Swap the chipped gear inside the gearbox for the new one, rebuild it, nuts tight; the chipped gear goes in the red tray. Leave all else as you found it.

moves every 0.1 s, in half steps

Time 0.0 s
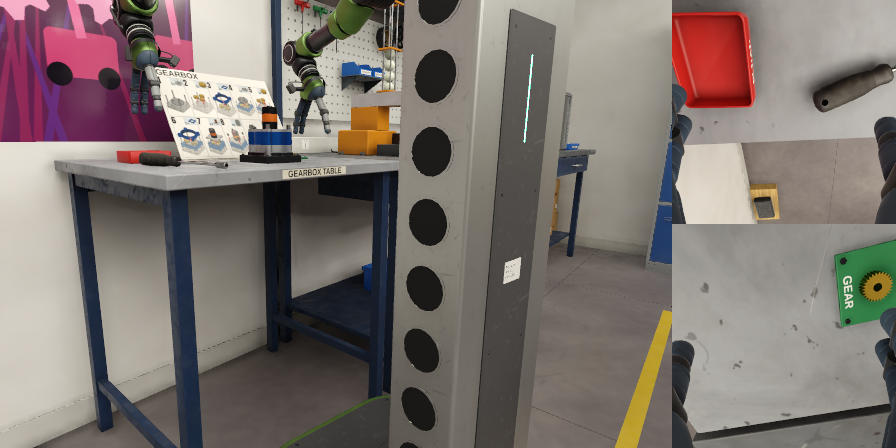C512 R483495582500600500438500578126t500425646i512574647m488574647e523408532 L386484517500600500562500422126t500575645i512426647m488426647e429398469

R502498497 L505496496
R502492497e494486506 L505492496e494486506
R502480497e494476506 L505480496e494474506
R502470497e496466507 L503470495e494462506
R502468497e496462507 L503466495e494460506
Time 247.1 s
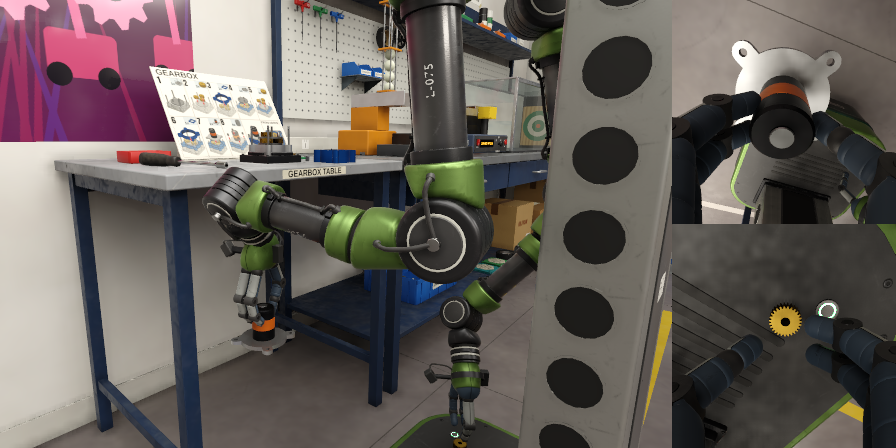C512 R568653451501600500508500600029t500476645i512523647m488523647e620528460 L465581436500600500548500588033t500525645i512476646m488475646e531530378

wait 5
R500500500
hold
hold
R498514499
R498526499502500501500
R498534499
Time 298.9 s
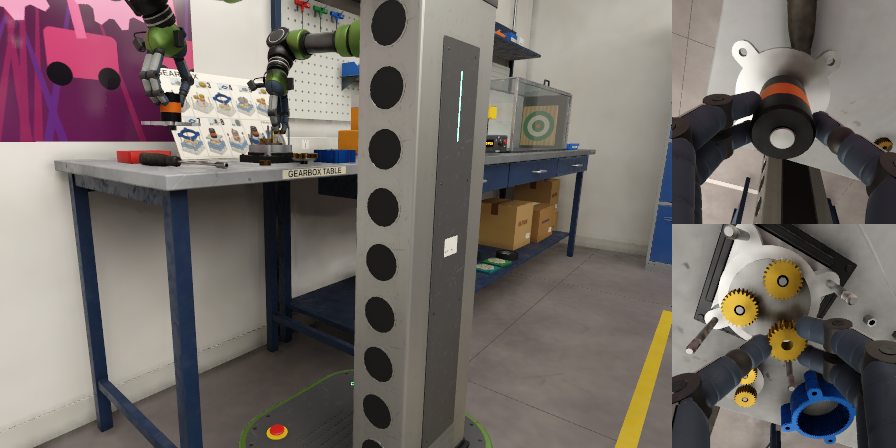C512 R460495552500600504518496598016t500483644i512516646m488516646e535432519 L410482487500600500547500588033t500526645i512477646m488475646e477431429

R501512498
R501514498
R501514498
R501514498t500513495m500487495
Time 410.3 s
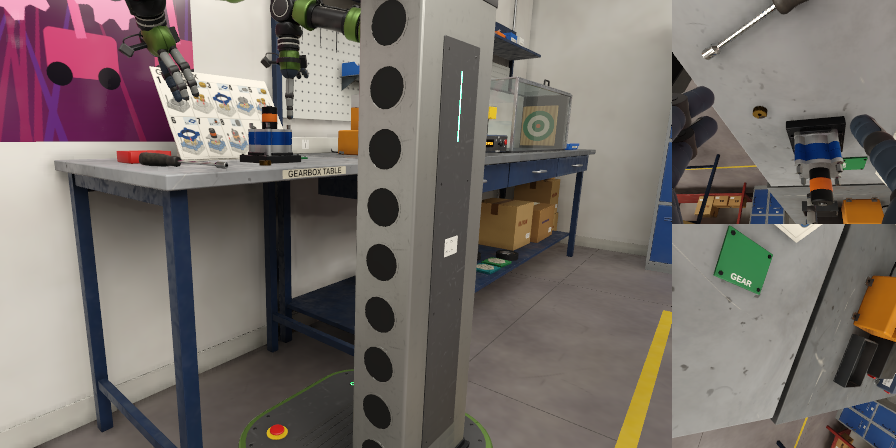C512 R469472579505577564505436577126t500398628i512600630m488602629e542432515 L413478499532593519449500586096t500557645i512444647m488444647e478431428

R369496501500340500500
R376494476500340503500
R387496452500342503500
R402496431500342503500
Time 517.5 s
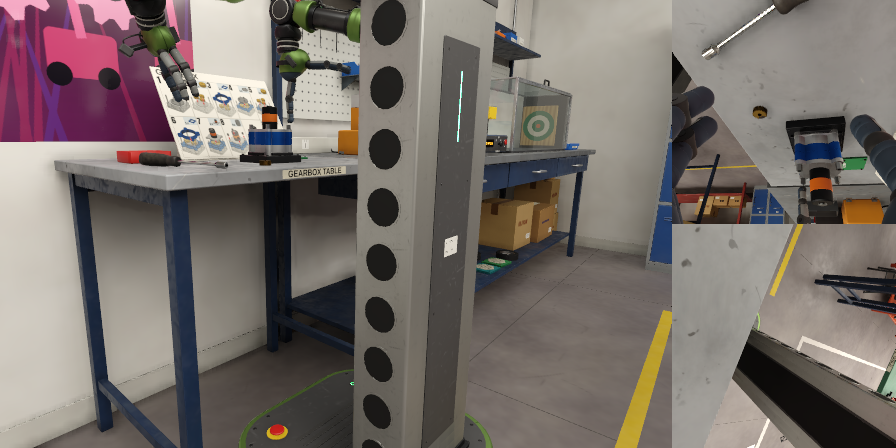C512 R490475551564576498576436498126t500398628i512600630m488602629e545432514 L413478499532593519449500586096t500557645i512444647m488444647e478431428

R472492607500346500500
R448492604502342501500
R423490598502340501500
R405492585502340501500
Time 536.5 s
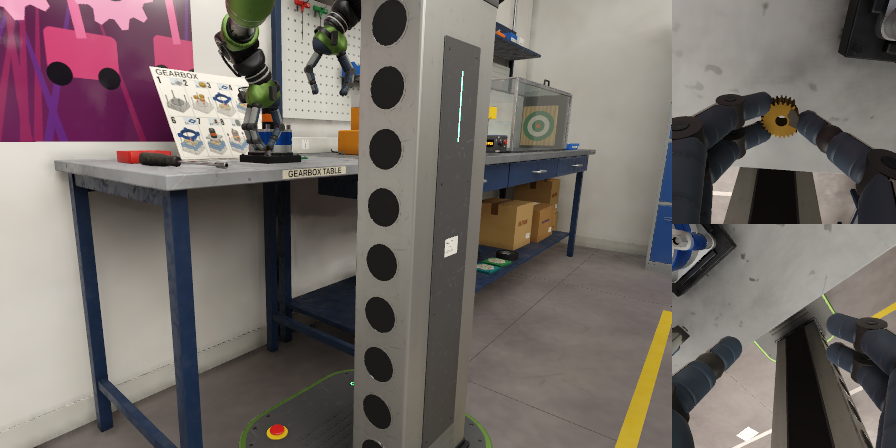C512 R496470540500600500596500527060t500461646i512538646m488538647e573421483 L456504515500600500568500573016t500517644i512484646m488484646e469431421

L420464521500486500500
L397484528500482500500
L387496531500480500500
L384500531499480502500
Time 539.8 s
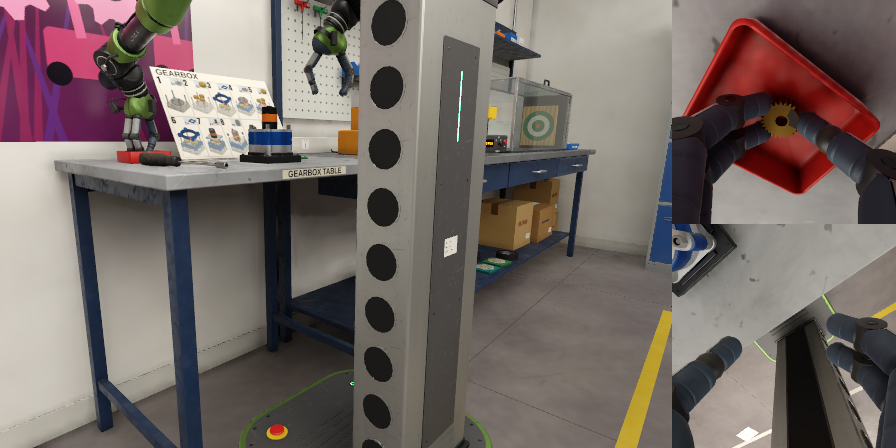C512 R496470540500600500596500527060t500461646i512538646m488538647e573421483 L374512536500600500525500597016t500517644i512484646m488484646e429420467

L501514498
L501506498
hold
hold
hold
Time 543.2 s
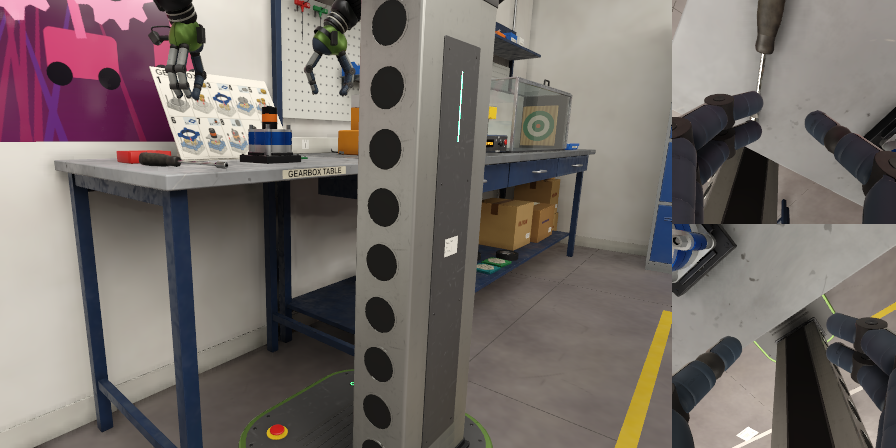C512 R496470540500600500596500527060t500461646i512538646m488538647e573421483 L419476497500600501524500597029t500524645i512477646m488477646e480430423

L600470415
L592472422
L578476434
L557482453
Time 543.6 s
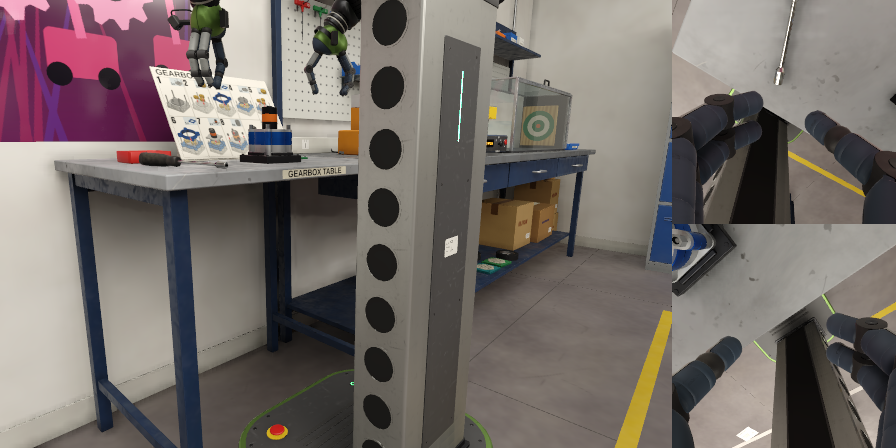C512 R496470540500600500596500527060t500461646i512538646m488538647e573421483 L435471484500600501524500597029t500524645i512477646m488477646e494423409

L531490473
L513496490
hold
hold
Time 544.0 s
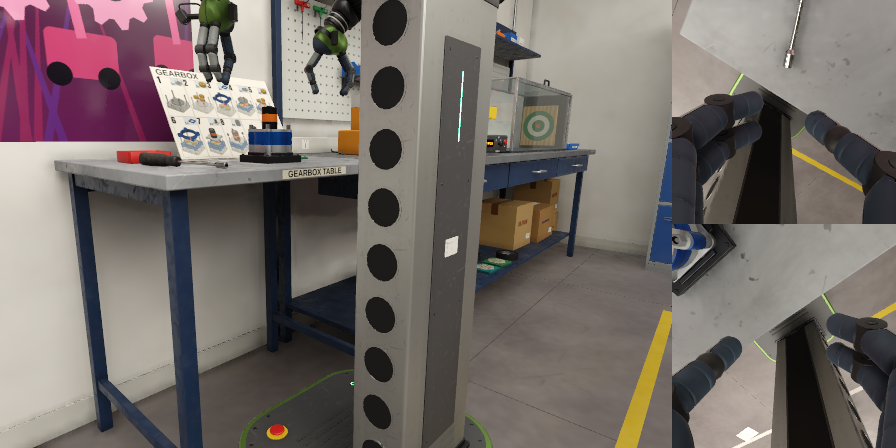C512 R496470540500600500596500527060t500461646i512538646m488538647e573421483 L439470481500600500524500597029t500524645i512477646m488477646e498421406

hold
hold
hold
hold
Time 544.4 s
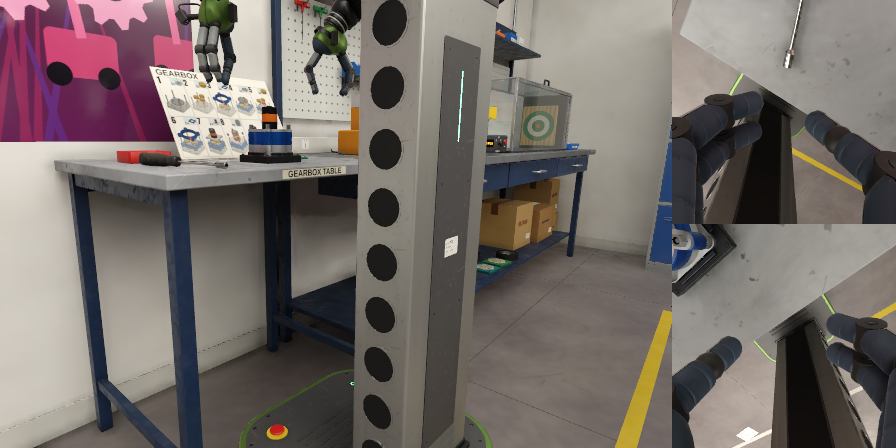C512 R496470540500600500596500527060t500461646i512538646m488538647e573421483 L439470481500600500524500597029t500524645i512477646m488477646e498421406

hold
hold
hold
hold
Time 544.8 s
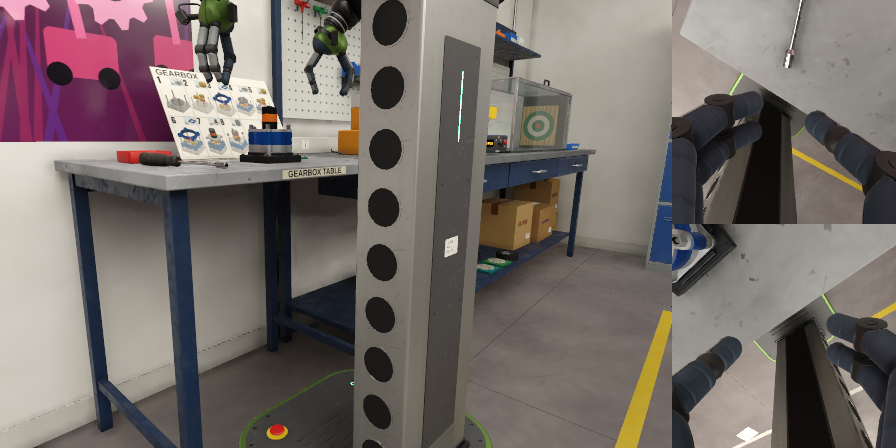C512 R496470540500600500596500527060t500461646i512538646m488538647e573421483 L439470481500600500524500597029t500524645i512477646m488477646e498421406

done
